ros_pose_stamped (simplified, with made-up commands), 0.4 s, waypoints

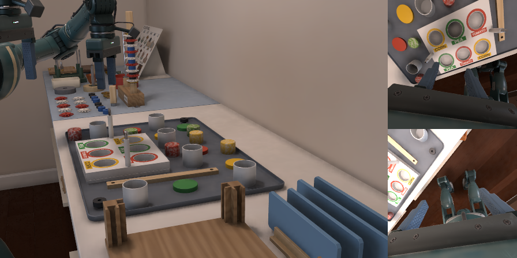R 283 14 296, 0 0 -100, 0 -100 0, 110. L 298 382 219, 0 0 -100, 0 -100 0, 55. Base. Camera 860 -734 448, -26 92 -29, 96 27 -2
right_pose: {position: {x: 0.2827, y: 0.0145, z: 0.2961}, orientation: {x: -1.000, y: 0.000, z: 0.000, w: 0.000}}
right_gripper: {position: 0.1100}
left_pose: {position: {x: 0.2976, y: 0.3818, z: 0.2194}, orientation: {x: 1.000, y: 0.000, z: 0.001, w: 0.001}}
left_gripper: {position: 0.0546}
base: {forward: 0.0000, left: 0.0000, turn_left: 0.000}

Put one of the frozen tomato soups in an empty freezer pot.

right_pose: {position: {x: 0.2821, y: 0.0069, z: 0.2961}, orientation: {x: -1.000, y: 0.000, z: 0.000, w: 0.000}}
left_pose: {position: {x: 0.2893, y: 0.3875, z: 0.2137}, orientation: {x: 1.000, y: 0.005, z: 0.001, w: 0.001}}
base: {forward: -0.0002, left: -0.0001, turn_left: 0.000}
